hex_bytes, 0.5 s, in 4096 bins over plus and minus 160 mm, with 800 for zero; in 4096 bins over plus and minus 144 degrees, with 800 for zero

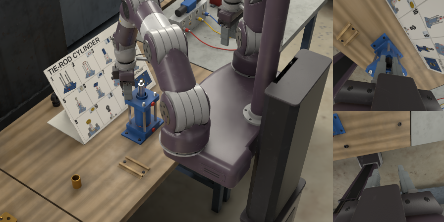R 221 1023 1500, 0 100 -1, 58 1 82, 46. L -131 1146 1341, 0 100 0, -9 0 100, 16. Base. Camera 1321, 0 67 74, 100 0 0

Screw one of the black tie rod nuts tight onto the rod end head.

8008008008008008008308008008008027FFB79FFF800800800
